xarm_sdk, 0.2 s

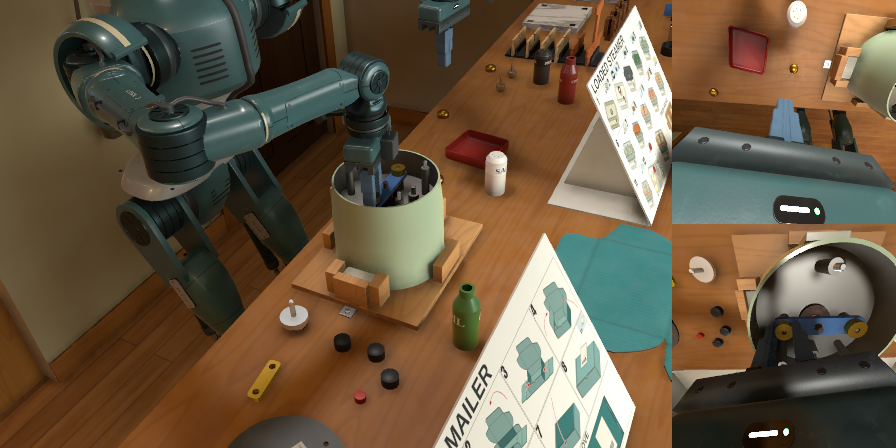R 443 -80 166, 0 0 -100, -20 98 0, 22. L 425 268 257, -1 0 -100, -16 -99 0, 0. Base. Camera 882 -836 761, -45 66 -60, 86 50 -10
right.set_servo_cartesian([443.2, -80.5, 165.7, 179.8, 0.0, -168.3])
right.set_gripper_position(171)
left.set_servo_cartesian([425.0, 267.8, 256.6, -179.9, 0.3, -9.0])
left.set_gripper_position(0)
base.move(0.0, 0.0, 0.0)

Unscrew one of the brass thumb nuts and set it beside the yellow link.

right.set_servo_cartesian([443.2, -80.5, 165.7, 179.8, 0.0, -138.3])
right.set_gripper_position(0)
left.set_servo_cartesian([425.2, 267.6, 256.7, -179.9, 0.4, -9.0])
left.set_gripper_position(3)
